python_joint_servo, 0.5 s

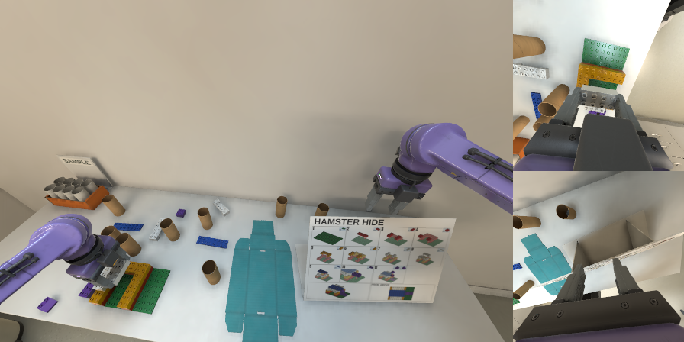R joints 127 80 68 116 -34 -125 -85, 421 -357 308, 0 0 -100, -26 -97 0, 51. L joints 122 108 51 131 -67 -110 -36, 334 407 145, 0 0 -100, -99 13 0, 62. Torso joints 795. Base. Camera 133 -3 717, 73 -2 -68, -3 -100 0
right.servo_j([2.216, 1.394, 1.195, 2.026, -0.588, -2.190, -1.481])
right.gripper.move(0.051)
left.servo_j([2.137, 1.892, 0.890, 2.290, -1.165, -1.925, -0.620])
left.gripper.move(0.062)
torso.move(0.795)
base.move(0.000, 0.000, 0.000)

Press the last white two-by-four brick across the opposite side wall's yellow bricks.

right.gripper.move(0.052)
left.servo_j([2.113, 1.869, 0.757, 2.294, -1.338, -1.755, -0.676])
left.gripper.move(0.052)
